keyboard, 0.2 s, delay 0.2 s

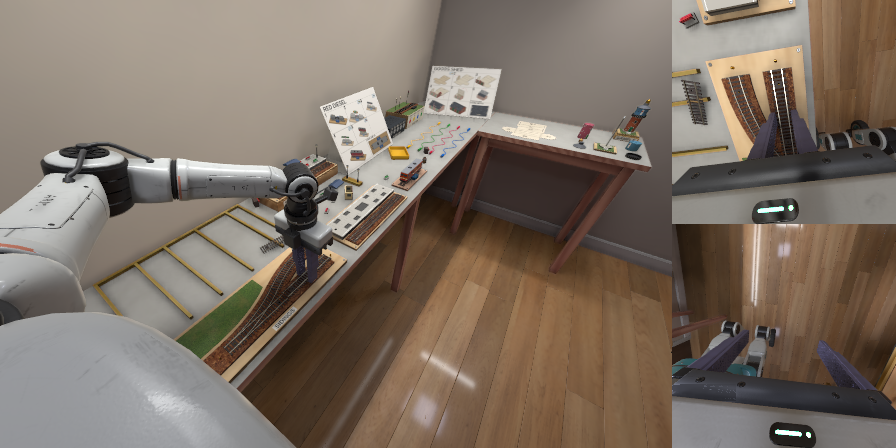R 385 179 -32, 0 100 0, 80 0 -60, 128. L -73 525 455, -1 100 0, 80 1 -60, 27. Base. Head 37 39. Camera 555, 0 63 78, 100 0 0

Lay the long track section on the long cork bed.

L> z10
